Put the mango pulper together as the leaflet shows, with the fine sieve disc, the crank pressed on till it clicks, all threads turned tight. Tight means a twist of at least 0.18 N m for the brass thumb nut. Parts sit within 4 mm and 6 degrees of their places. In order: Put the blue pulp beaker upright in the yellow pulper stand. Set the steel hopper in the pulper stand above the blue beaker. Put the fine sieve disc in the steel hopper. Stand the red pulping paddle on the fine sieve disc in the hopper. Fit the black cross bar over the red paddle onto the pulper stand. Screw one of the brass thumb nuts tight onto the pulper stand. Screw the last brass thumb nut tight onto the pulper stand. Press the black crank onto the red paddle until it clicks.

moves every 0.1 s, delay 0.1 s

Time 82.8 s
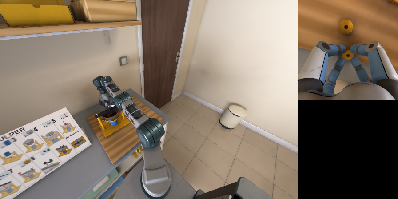C542 R406663416500600500404500473024t500479657i521500657m500522658r478500657e458609370

R502447486500466500500t500507497i490500496m500489495r508500497
R503446477500462500500t500508497i489500495m500488494r510500496
R504449468500461500500t500508496i488500494m500486493r511500495
R506453460500461499500
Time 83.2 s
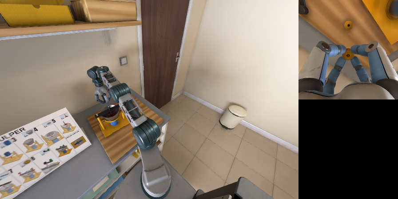C542 R407639407499600501434500424023t500479657i521500657m500522657r478500657e460583362

R507460453499460499500t500509496
R507466448499460499500
R508471445499460500500
R509475444499460500500
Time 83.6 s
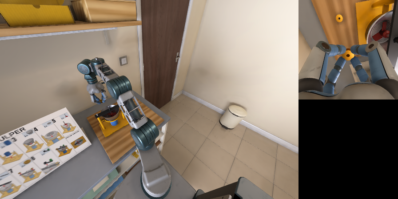C542 R409624388500600501481501402023t500479657i521500657m500522657r478500657e464570352

R508478444499462499500
R507482445499464499500
R506490453499469499500
R505499466499476499500i488501495m499487494r510501496
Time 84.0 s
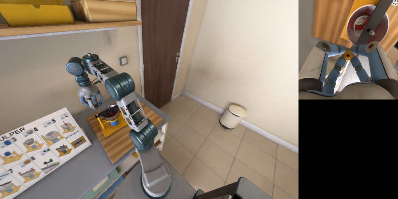C542 R413614365499600501536501407023t500479657i521500657m500522657r478500657e470560339

R503504481499485499500
hold
R500503498
hold
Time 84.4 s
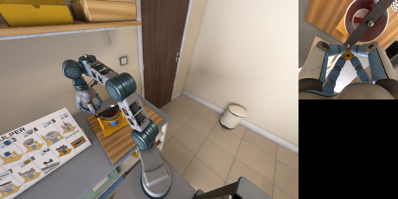C542 R414615358500600501552500415023t500479657i521500657m500522657r478500657e472559337

hold
hold
R500501500
R501503500i488501494m499487494r510501496
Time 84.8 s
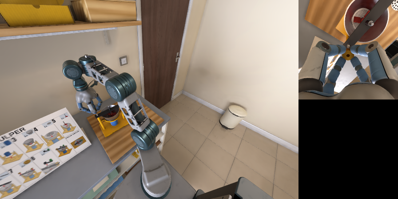C542 R414615358500600500552500415023t500479657i521500657m500522657r478500657e472559337

R501505500i488501494m499487494r509501496e505505507
R501505501i488501494m499487494r509501496e506505506
R501505501i488501495m498487494r509501496
R500505500i488501495m498487494r509501496
